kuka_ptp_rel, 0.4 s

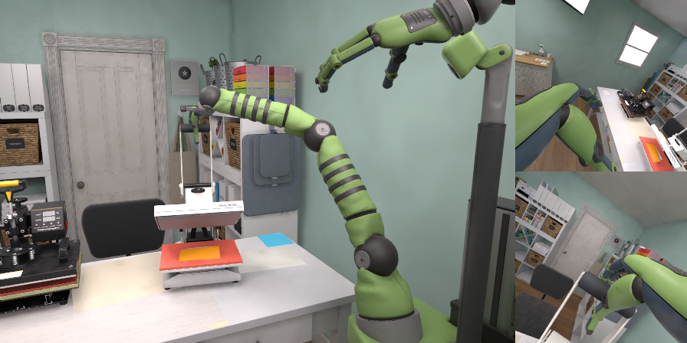R joints -101 -13 -119 61 -93 72 67, 420 -858 560, -3 -52 -85, -5 -85 52, 60, tips 15 3 145, 23 78 144, 6 79 144. L joints -73 -13 -14 84 -25 66 72, 351 22 713, 3 -77 -64, -100 -4 0, 118, tips 15 27 141, 23 -110 144, 6 -110 144. Torso joints 536. Camera 758 545 681, -38 -90 -18, -92 39 0

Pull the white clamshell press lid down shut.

R: PTP_REL {A1 0.03, A2 -0.01, A3 0.05, A4 0.01, A5 0.00, A6 0.00, A7 0.00}
R: GRIP(30.7)
R: SET_thumb({thumb_x 0.5, thumb_y 14.9, thumb_z 1.3})
R: SET_index({index_x 0.0, index_y -16.3, index_z 0.1})
R: SET_middle({middle_x 0.0, middle_y -16.5, middle_z 0.0})
